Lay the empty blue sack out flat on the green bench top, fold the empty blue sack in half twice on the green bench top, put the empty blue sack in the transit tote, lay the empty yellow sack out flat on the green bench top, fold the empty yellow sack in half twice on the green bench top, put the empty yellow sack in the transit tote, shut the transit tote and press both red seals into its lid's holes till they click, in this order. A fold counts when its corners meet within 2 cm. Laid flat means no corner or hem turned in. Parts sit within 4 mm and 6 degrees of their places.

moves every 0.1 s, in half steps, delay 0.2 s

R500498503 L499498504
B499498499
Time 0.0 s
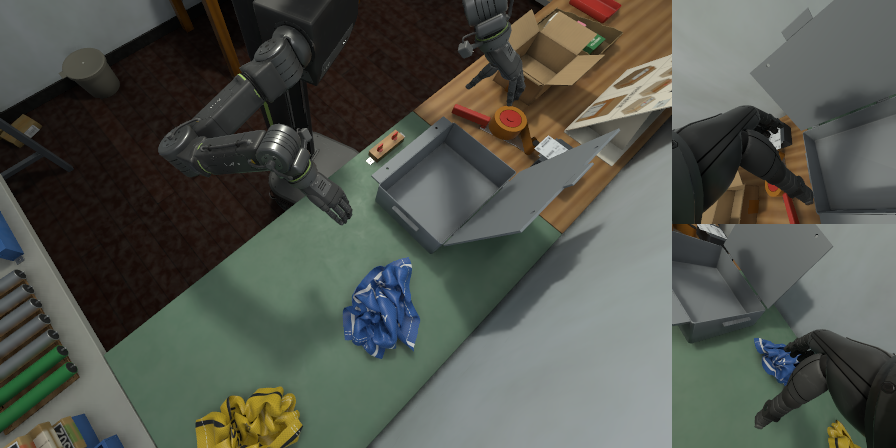C570 R492672326500600500588500453080t513490603i518589604m503590605r489590602l476588586e408662356 L586647384500600500412500547081t513510603i518411604m503410605r489410602l476412586e559601471

B498491495
B496482489
B494473483
B491465478
B489458474
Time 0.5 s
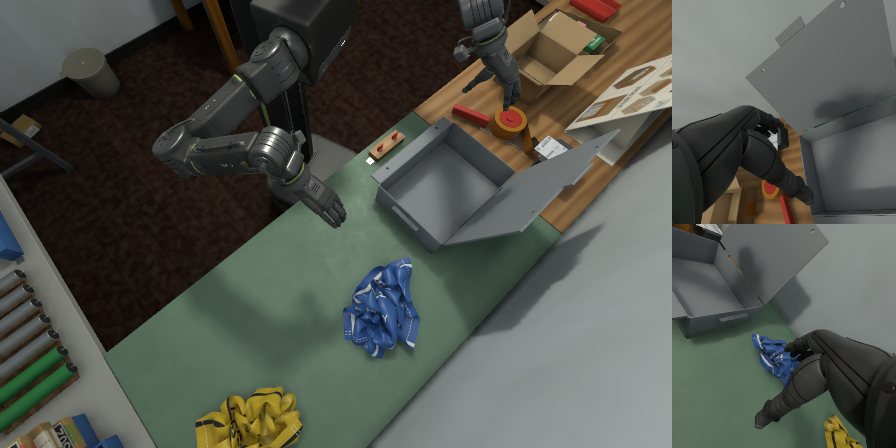C570 R487672322500600500587500451080t513490603i518589604m503590605r489590602l476588586e404662355 L582647379500600500413500549081t513510603i518411604m503410605r489410602l476412586e556601467

B488451470
R497498503 B486446466
B485442464
B484440462
B484438461
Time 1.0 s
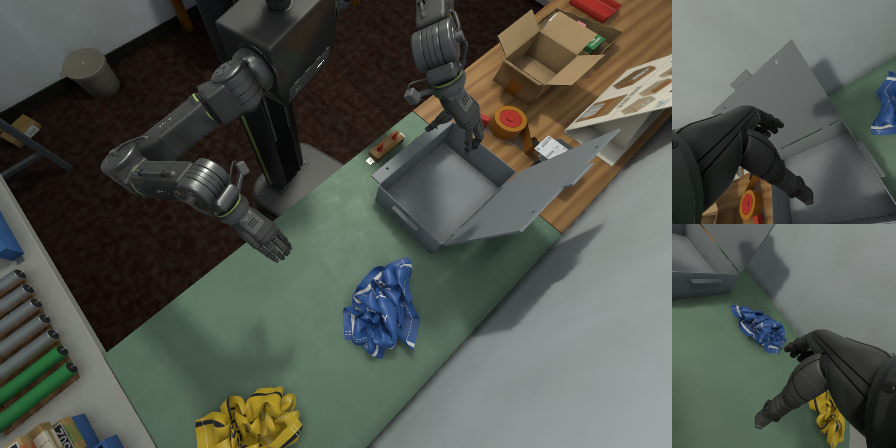C570 R455672303500600500582500443080t513490603i518589604m503590605r489590602l476588586e378662345 L555647349500600500418500557081t513510603i518411604m503410605r489410602l476412586e540601442

B484438461
B485440463
B485444465
B486448468
B488453471
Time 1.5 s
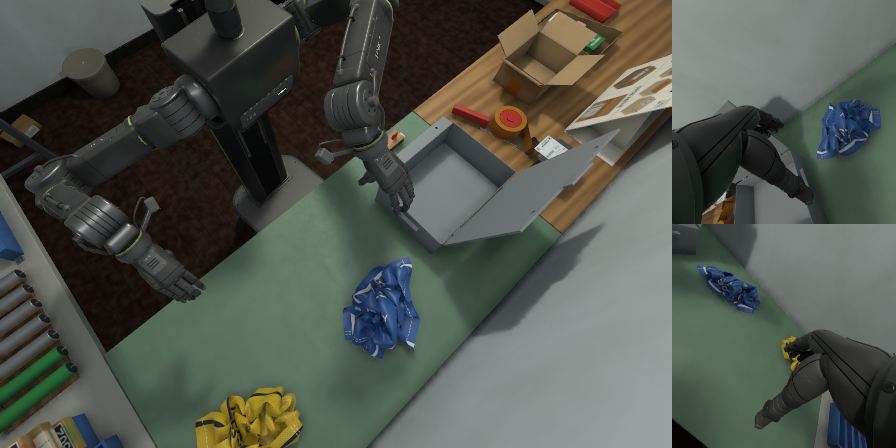C570 R410672283500600501573500432080t513490603i518589604m503590605r489590602l476588586e340662335 L515647315500600500427500568081t513510603i518411604m503410605r489410602l476412586e514601410

B490460475
L503500503 B492468480
B494476485
B497485491
hold
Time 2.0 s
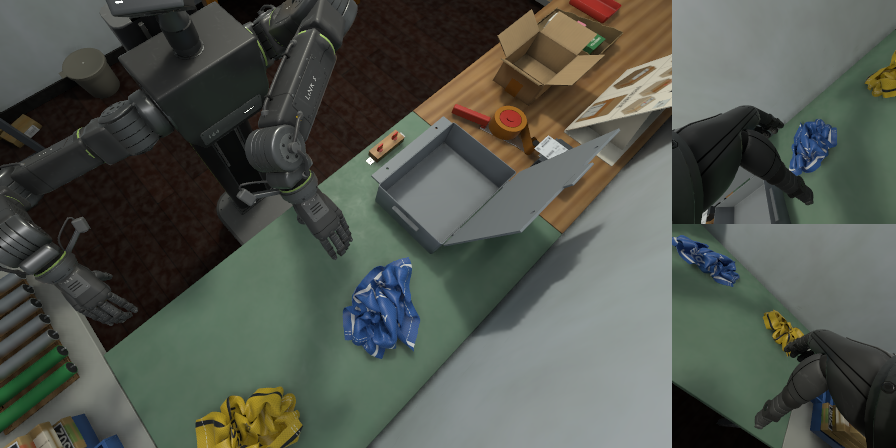C570 R378672274500600501567500426080t513490603i518589604m503590605r489590602l476588586e312661332 L486647296500600500433500574081t513510603i518411604m503410605r489410602l476412586e492601390

hold
hold
hold
hold
hold
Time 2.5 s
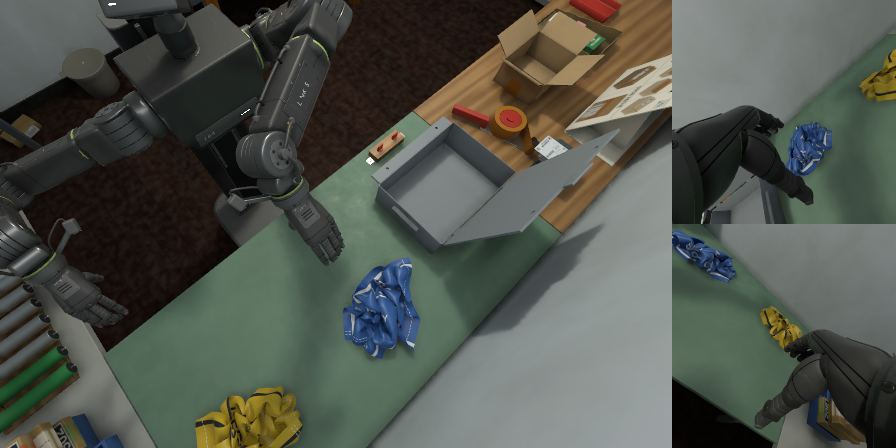C570 R376672273500600500566500425080t513490603i518589604m503590605r489590602l476588586e307661331 L484647295500600500434500575081t513510603i518411604m503410605r489410602l476412586e489601386

hold
hold
hold
hold
R499502501501502499500
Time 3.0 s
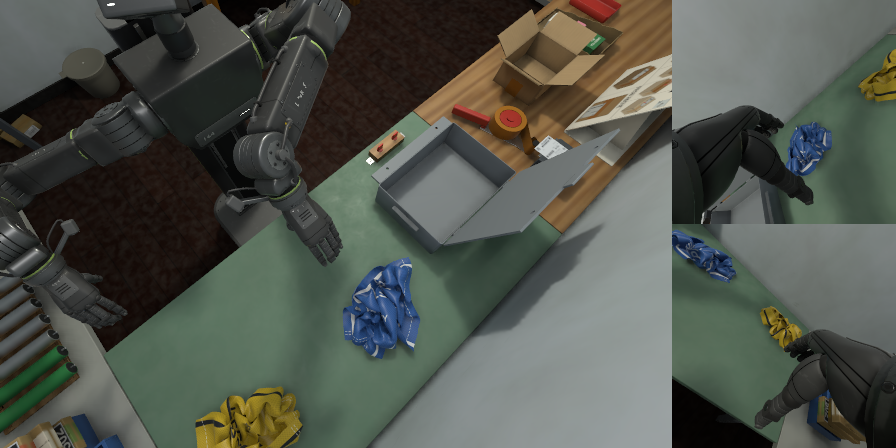C570 R375672273500600500566500425080t513490603i518589604m503590605r489590602l476588586e307662331 L483647294500600500434500575081t513510603i518411604m503410605r489410602l476412586e488601386

R500506500504504496500
R501512499506506494500e503516500
R504518499507508490500e506526500
R506526497511508486500e507532498
R510532496514510483500e507536498
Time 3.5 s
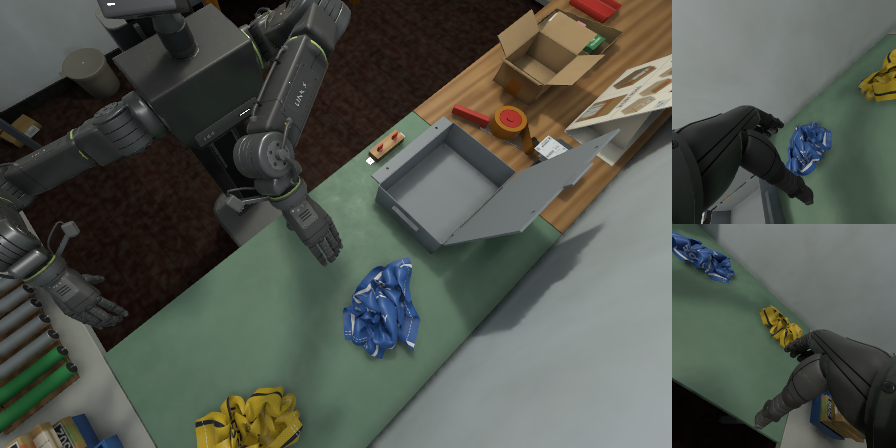C570 R375673273502600503564500424080t513490603i518589604m503590605r489590602l476588586e307662331 L483647294500600500434500575081t513510603i518411604m503410605r489410602l476412586e488601386

R515538493517512480500e513544496
R524544492519514477500e518552493
R535550492522514474500e524558490
R547556495526514473500e529564487
R564558497528512471500e538568481
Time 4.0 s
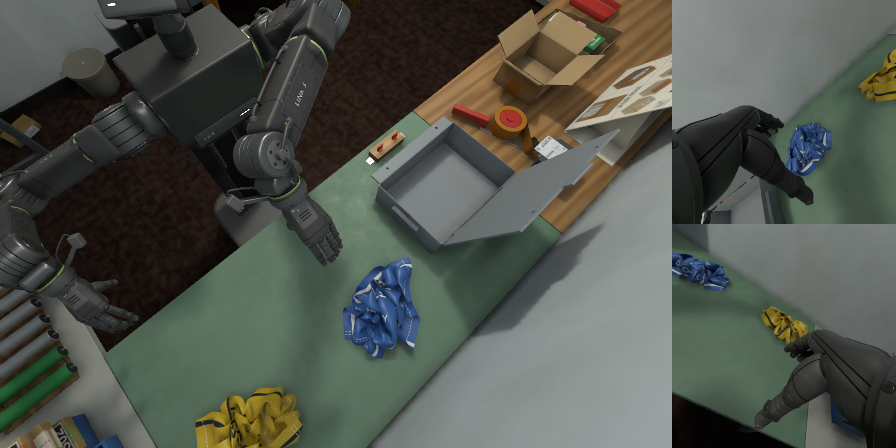C570 R378680271514598511559501419080t513490603i518589604m503590605r489590602l476588586e309670331 L483647294500600500434500575081t513510603i518411604m503410605r489410602l476412586e488601386

R581560500531508471500e548572474
R598560502532506470500e559572468
R618556508532502470500e569570461
R636548515533498471500e580566455
R655538524532494473500e591560446
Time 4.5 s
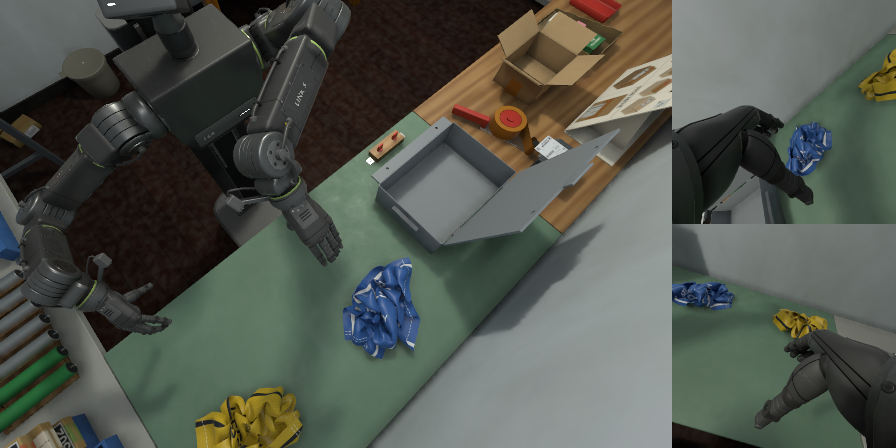C570 R393692271535589530554507416080t513490603i518589604m503590605r489590602l476588586e317683327 L483647294500600500434500575081t513510603i518411604m503410605r489410602l476412586e488601386

R669528535531488477500e602552440
R680516546528484480500
R688504556524480487500e619524431
R691494567520478491500e625506428
R687486577514476497500e626486427
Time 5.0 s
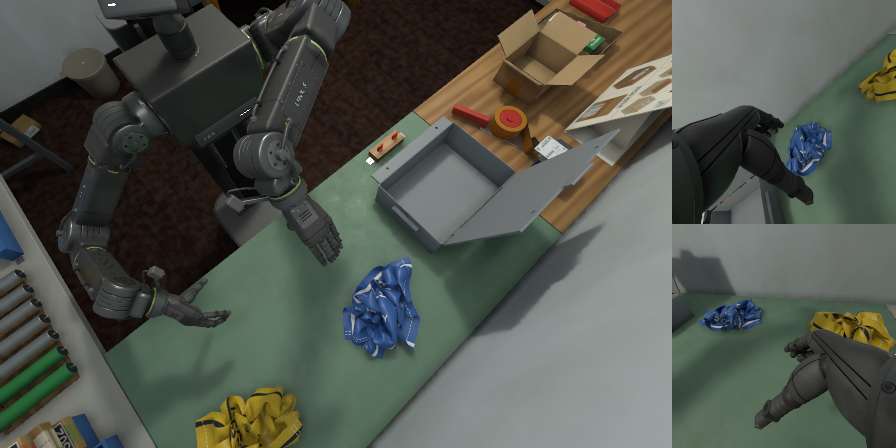C570 R425699276545573551561516422080t513490603i518589604m503590605r489590602l476588586e334694316 L483647294500600500434500575081t513510603i518411604m503410605r489410602l476412586e488601386

R677482584506476503500e626468427
R663480588499476510500e623450430
R647480586492478514500e620434436
R627482581485482519500e614420443
R609486569479486522500e605402449
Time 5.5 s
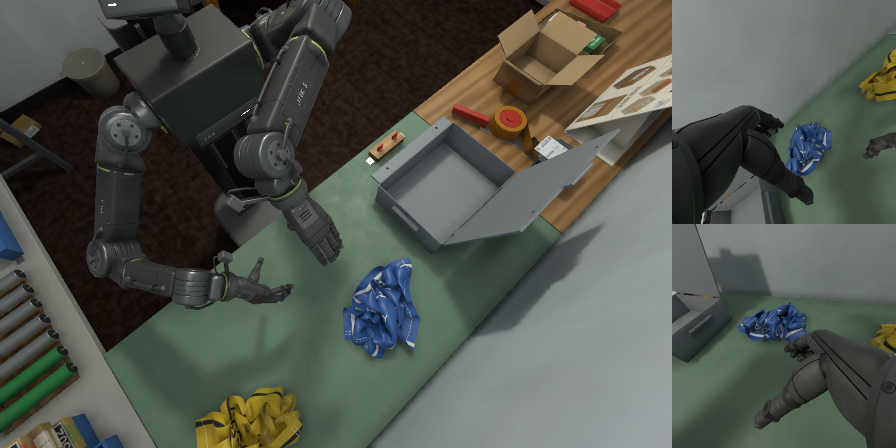C570 R461697291535570563573523435080t513490603i518589604m503590605r489590602l476588586e359691301 L483647294500600500434500575081t513510603i518411604m503410605r489410602l476412586e488601386

R589492552472490523500e594392457
R570496534468494525500e583386466
R554498513462500525500e572380475
R538498492459504525500e563376483
R525496471457508522500e555380492
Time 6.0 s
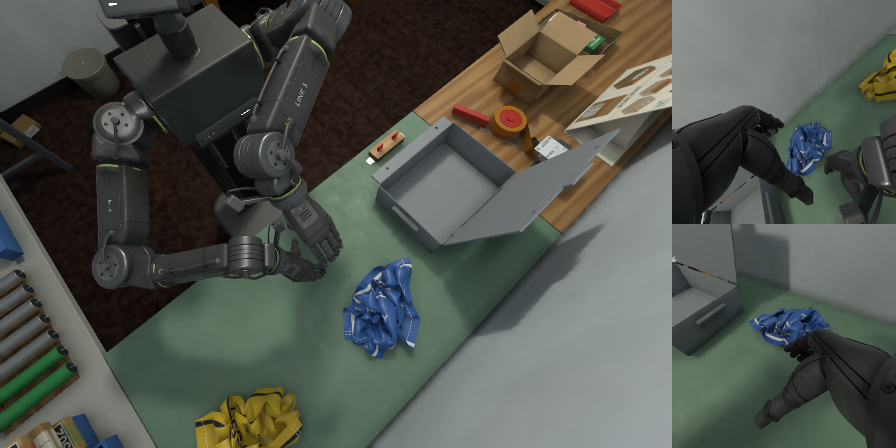C570 R480696301517583554574525438080t513490603i518589604m503590605r489590602l476588586e379673291 L483647294500600500434500575081t513510603i518411604m503410605r489410602l476412586e488601386

R512490453458512521500e541384498 Le501504496
R502484441458516518500e531390505
R495478434459516516500e524398509
R489474428462518513500e520404514
R485470430465516511500e513414515
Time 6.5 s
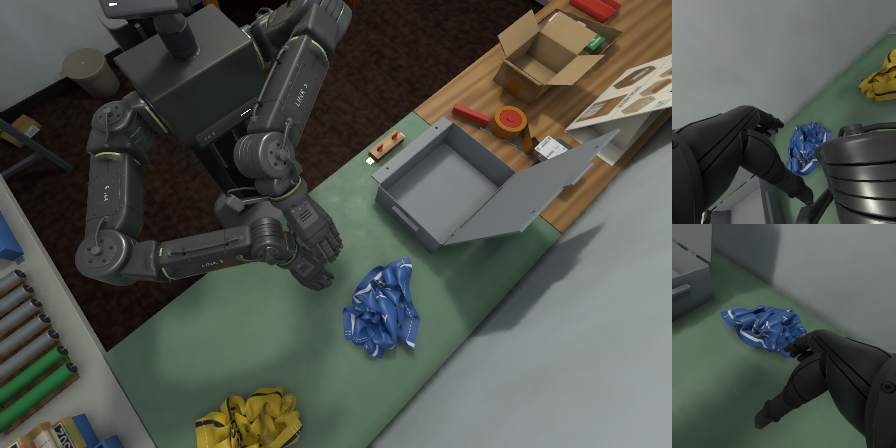C570 R484695293506596528567517427080t513490603i518589604m503590605r489590602l476588586e389650289 L483647294500600500434500575081t513510603i518411604m503410605r489410602l476412586e488601386

R483468434468516508500e510428515
R482468441472514506500e506442514
R484472454477512506500e504454513
R487476465485510505500e504468510
R491484478489506503500e504480507
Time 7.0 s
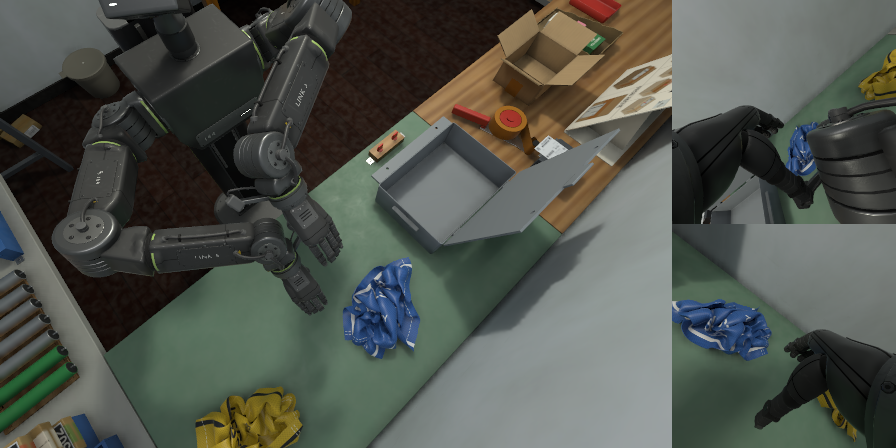C570 R480690279502600506557504418080t513490603i518589604m503590605r489590602l476588586e391633291 L483647294500600500434500575081t513510603i518411604m503410605r489410602l476412586e488601386

Re504490504
hold
hold
hold
hold
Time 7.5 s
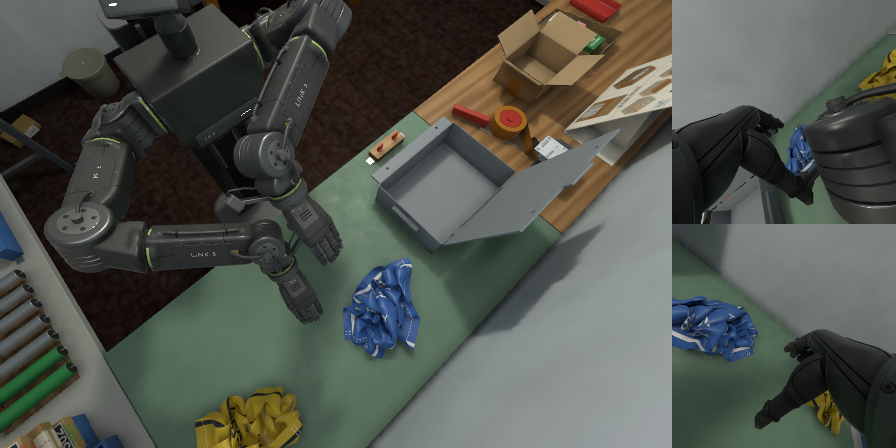C570 R479688275500600500555500416080t513490603i518589604m503590605r489590602l476588586e391628292 L483647294500600500434500575081t513510603i518411604m503410605r489410602l476412586e488601386

hold
R499498504
R500496506
hold
hold
R499498504
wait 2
R508512500500502500500t500502501i500498501m500497500r500497500l500498501 L527532509500504500500t500498501i500502501m500503500r500503500l500502501
R520526497500504500500t500508501i500492501m500492500r500492500l500494503 L557566516500508500500t500492501i500508501m500508500r500508500l500506503
R531540494500506500500t500511501i500488501m500488500r500488500l500492504 L582594524500510500500t500489501i500512501m500512500r500512500l500508504
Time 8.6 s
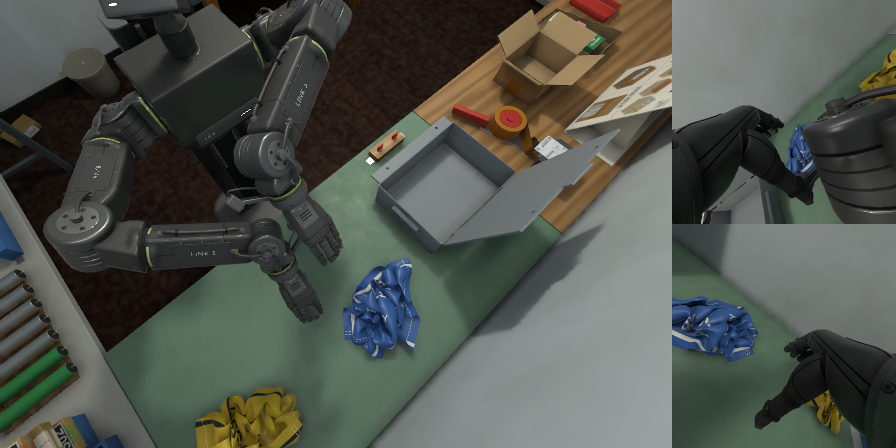C570 R479687275500600500555500416080t513490603i518589604m503590605r489590602l476588586e391628293 L483647294500600500434500575081t513510603i518411604m503410605r489410602l476412586e488601386

R538544495500506500500t500512500i500488500m500488500r500488500 L594604527500512500500t500488500i500512500m500512500r500512500e585556524
R537540494t500512500i500489500m500488500r500488500l501494503 L597610527500512500500t497497501i500511500m500512500r500512500l500506503e582562524
R534538497500504497500t500512500i500489500m500488500r500489500l501491502 L595612525499514499500i500511500m500512500r500511500l501509502e575564523
R531542494t500509500i500495500m500497500r500493500l500491502 L592608525499512499500t500490501i500504500m500502500r500506500l501509502
R532544492499506499500t500502500i500499500m500499500r500499500l500496501 L592608525499512499500t500497500m500501500r500501500l500504501
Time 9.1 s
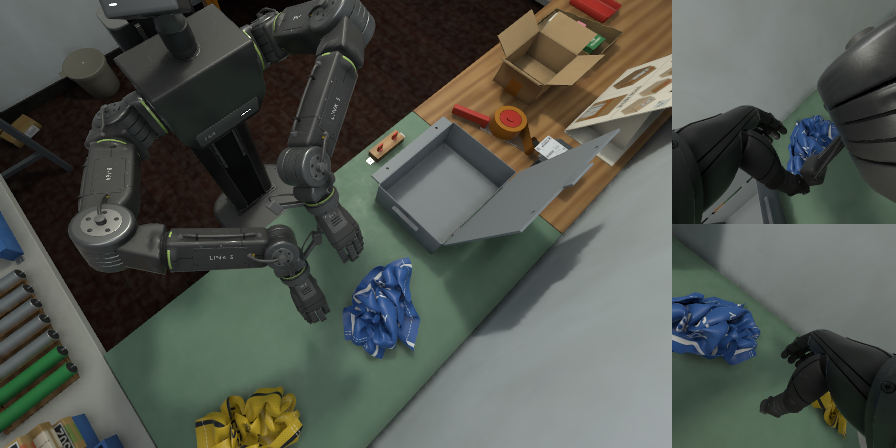C570 R484694273499600500551501414058t513504604i518574605m503575605r490575602l476579590e398632293 L497663297500600501439499579063t513501604i518426605m503425605r490425602l476421590e501608390

R534544494499506499500t500501500i500499500m500499500r500498500l500496500 L592608525499512501500t500493500i500502500m500502500r500502500l500504500
R534544494499506499500t501512498i500492499m500495499 L592608525499512501500t500493499m500504500
R532544492499506499500t500501500i500498500m500498500r500498500l500499500 L594608527500512500500t500491500e544570518
R532544492499506499500t500505500i500497500m500498500l499500500 L592608525500512500500t500495500i500504500m500503500e543580519
R532544492499506499500t499495501i500503501 L592606525499512499500t501483498i500511498m500506499e541590518
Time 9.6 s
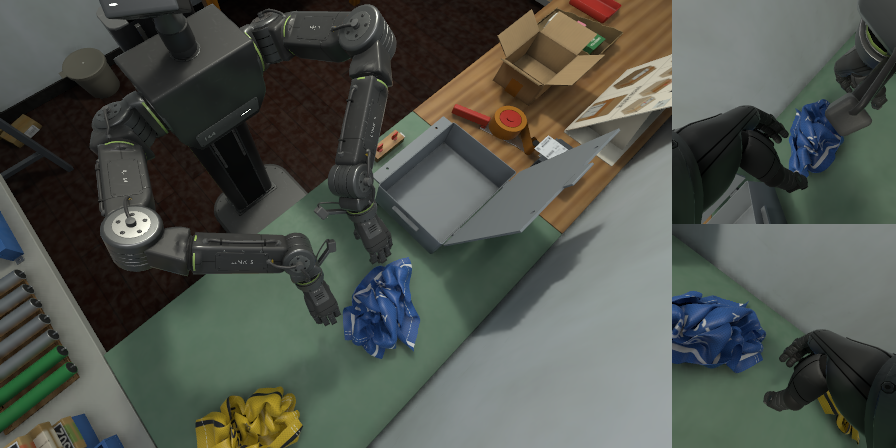C570 R491703271500600500548500412042t513513604i518567605m503568605r490568602l477569592e406638295 L516685301500600500446500584051t512496605i518432605m503432605r490432602l477431592e513621394

R532544492500506500500i500501500l500499500 L592608525499512499500t500497500i500499500m500501500
R534544494500506500500 L592608525499512499500m500498500
R531540494500506500500 L587602525499512499500
R521530495 L564574520t500503500i500498500m500498500
hold
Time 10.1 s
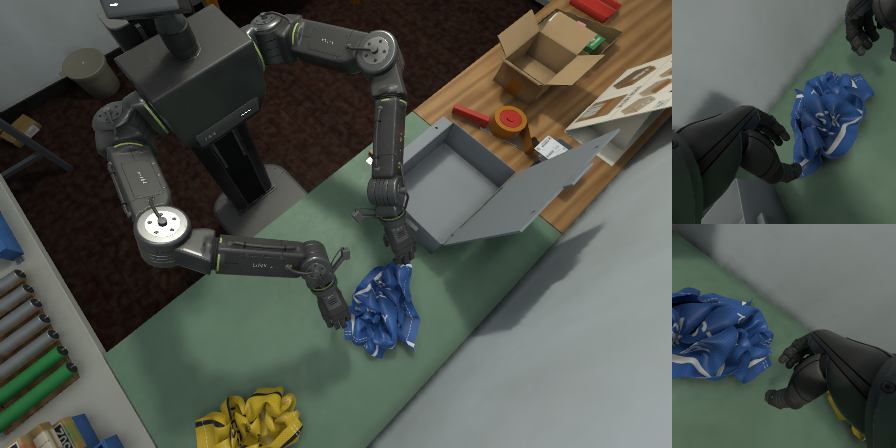C570 R498712269499600500545500411041t512513605i518566605m503566605r490567602l477569592e415645298 L535707306500600500454500589037t513485605i518435605m503435605r490433602l477432592e521637398

L511514505
hold
hold
hold
hold
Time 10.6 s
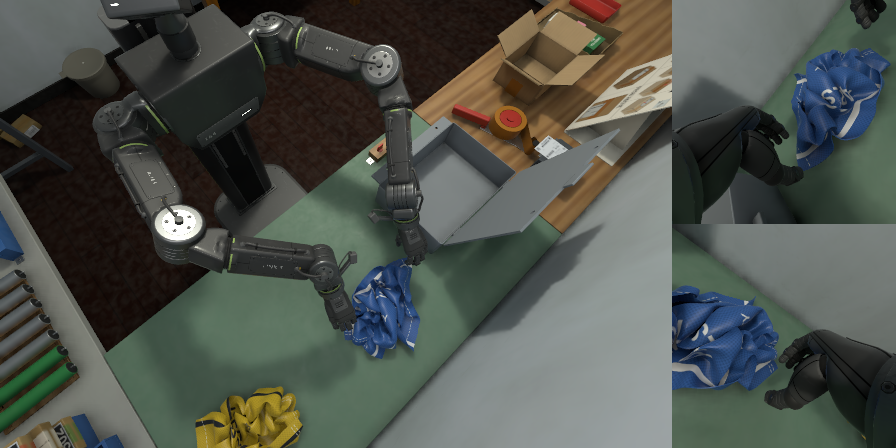C570 R501716269500600500543500410041t512512605i518566605m503566605r490567602l477569592e418649300 L543716308500600500457500590042t512488605i518434605m503433605r490433602l477432592e523645399

hold
R497498500 L494496503
hold
hold
hold
hold
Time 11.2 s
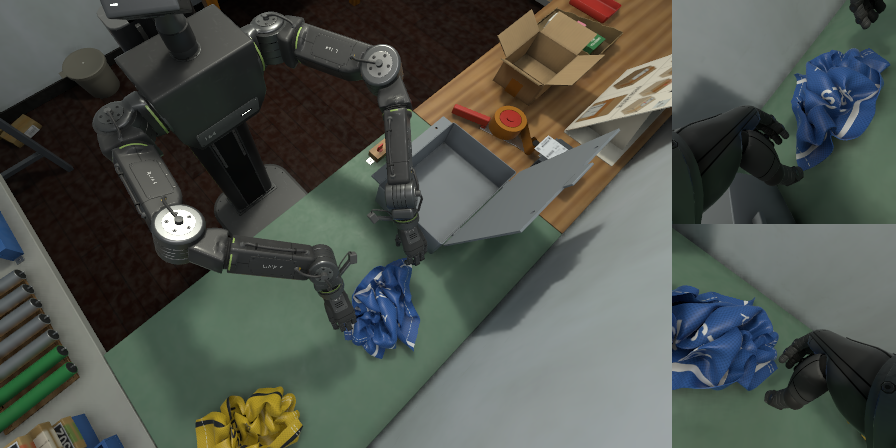C570 R501716268500600500543500410041t512512605i518566605m503566605r490567602l477569592e418649300 L543716308500600500457500590042t512488605i518434605m503433605r490433602l477432592e523645399

R507536484499510499500e529528519 L507534484m500501500r500501500e500504497
R518570470499518499500 L515568467
R525594463497522497500 L519594460499502499500
R525594466497518497500 L518596459
R514582477 L512584476
R503564491 L503564489
